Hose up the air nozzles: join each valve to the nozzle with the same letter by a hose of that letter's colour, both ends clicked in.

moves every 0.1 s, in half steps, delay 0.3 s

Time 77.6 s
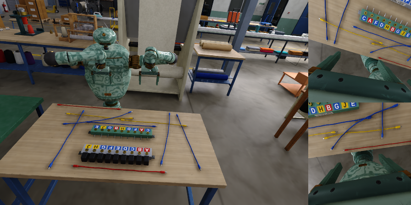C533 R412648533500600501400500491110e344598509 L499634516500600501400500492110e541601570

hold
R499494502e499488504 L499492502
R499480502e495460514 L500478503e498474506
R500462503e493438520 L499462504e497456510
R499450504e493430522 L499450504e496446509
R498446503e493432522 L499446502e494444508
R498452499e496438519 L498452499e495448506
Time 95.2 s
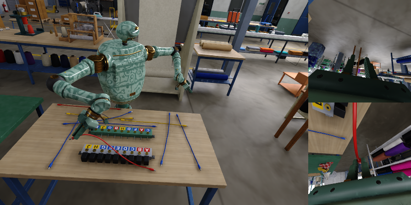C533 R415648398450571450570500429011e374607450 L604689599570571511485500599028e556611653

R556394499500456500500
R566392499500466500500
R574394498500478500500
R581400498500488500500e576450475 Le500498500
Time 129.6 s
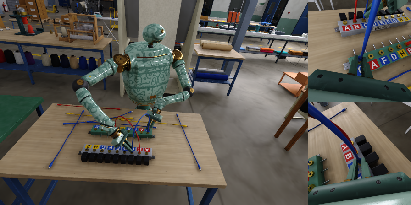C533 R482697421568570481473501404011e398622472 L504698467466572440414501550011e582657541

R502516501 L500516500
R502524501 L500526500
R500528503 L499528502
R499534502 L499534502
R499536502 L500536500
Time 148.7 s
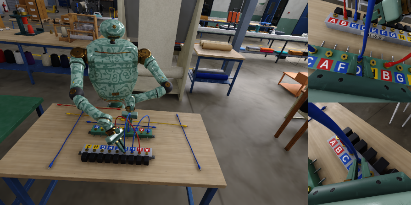C533 R470700421557575467449501414028e384645484 L469701467500570429400500501028e535643530

R495492504498500499500 L500494510
R486478509 L500482520
R479466512496498502500 L496472525503500500500
R477458510495492506500 L494466528509498502500
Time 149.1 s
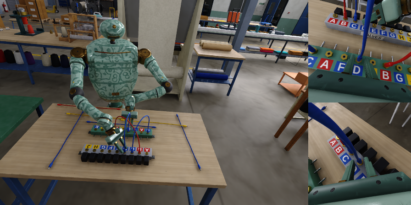C533 R470699421557575466449500414028e382645484 L469701468500570429400500501028e535643531

R472456504490482513500 L484464531522496504500e498480483
R465458494483472522500 L465466536536494505500e480474463
R460462483480468527500 L448474543545494506500e464478451
R461470478480466530500 L438482549548494506500e454480448
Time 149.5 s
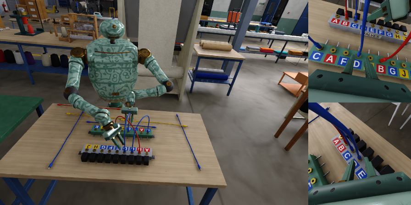C533 R465691423556576467455494411028e374643481 L468694474499576435400499499028e537641530

R466480475480464530500 L436490552546494505500
R469486472478464529500 L435494554544496505500
R472492474478466529500 L435500554542496507500
R476494475478466529500 L436504552541494506500
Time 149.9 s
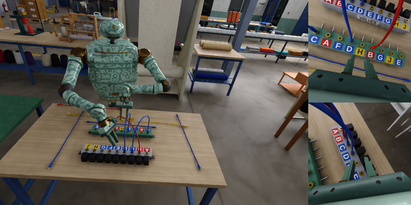C533 R457684418547582467483472405028e371636478 L456690484498593463400496494028e527636520

R480498477480466530500 L439506552539494504500
R482500477478466529500 L442506551536496505500
R486502479478466529500 L446508549536496505500
R487504480478466529500 L448510549534496505500
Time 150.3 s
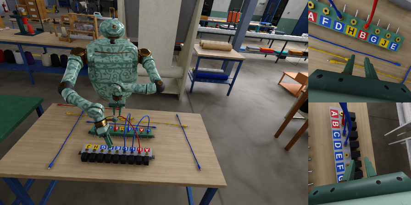C533 R451684412536586465520456413028e373631476 L440690497495600497401495488028e515635512

R490506483478466529500 L452510547531496506500
R492508484478466529500 L454512545531496506500
R494510485481470526500 L461510538528496503500e466522502
R496508489484476521500 L471506528520498503500
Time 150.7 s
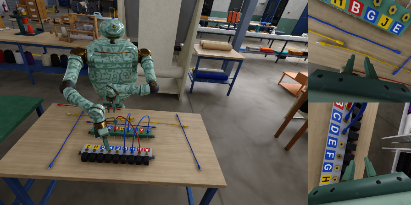C533 R448685408528587459548451428028e377630476 L430692506492598519401495485028e506637510

R499504494490486513500 L484504518510498503500
hold
L499500502500500500500
hold
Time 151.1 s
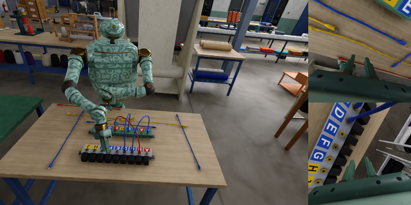C533 R447687405523586454568452444028e379629476 L424694513490593534402496482028e500640510

hold
hold
B500499499
B500492491
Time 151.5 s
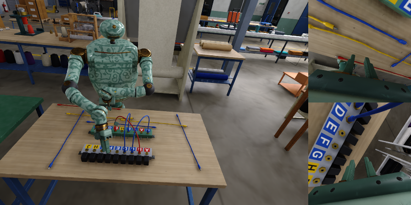C533 R447687405523586454568452444028e379629476 L424694513490594534402496482028e500640510

B500480477
B500467463
L490500500501500498500 B499459453
B499455448
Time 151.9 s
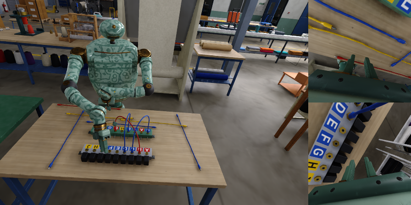C533 R439687404520586453566453442028e372629476 L419694512490594534401495485028e494640507

B499455449
L503498502 B500460455
B500470465
B500482479
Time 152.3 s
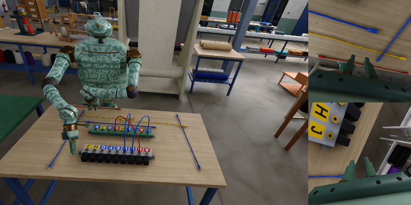C533 R393687400514586451556452433028e339629482 L389694510496593536400496500028e464640494

hold
hold
hold
hold
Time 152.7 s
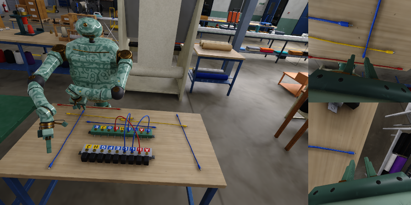C533 R371687401511586450551452429028e324629486 L376694511499593536400496507028e449640489

hold
hold
hold
hold
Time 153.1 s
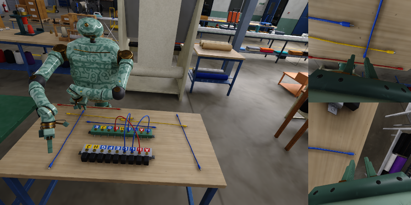C533 R372687401510586450551452429028e324629486 L377694511499593536400496507028e450640489

hold
R494506498497492508500 L492504511506500499500
R492512494494480518500 L483508522514498498500
R493516492491472526500 L480510530520498497500
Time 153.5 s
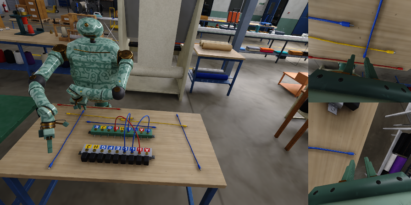C533 R373687401510586450551452429028e324629486 L377694511499593536400496507028e450640489

R496516492487468530500 L479510534522498497500
R496518492486464532500 L481510536522496497500
R498518493486464532500 L483512532521496498500
R496518495486464535500 L487510528521496498500
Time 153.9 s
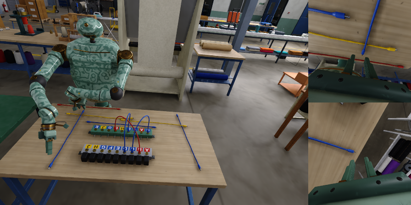C533 R371690399505584445572459444028e326630486 L373696517500588548400497505028e445643491

R496520495486464535500 L490508523520496497500
R498522496486464532500 L491508518517498498500
R497520498486466532500 L494508515516498499500
R496516499487470528500 L496506509513498500500
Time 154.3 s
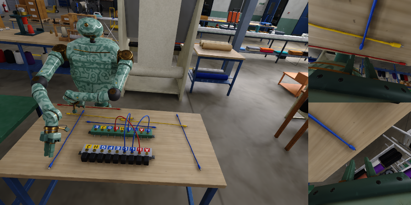C533 R370695397500578438593476471028e327632486 L370698523500579562400499502028e441647494

R498514499492476521500 L499504504510498500500
R497510500494484515500 L500504503508500499500
R499506502494490511500
L499500502
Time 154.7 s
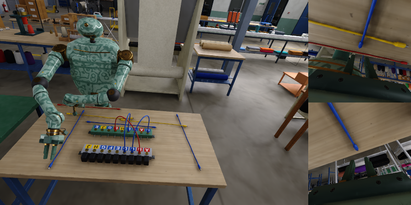C533 R369699397500572431600495494028e327634487 L369700525500572569400499501028e440649496

hold
R500500500500500500500
hold
hold
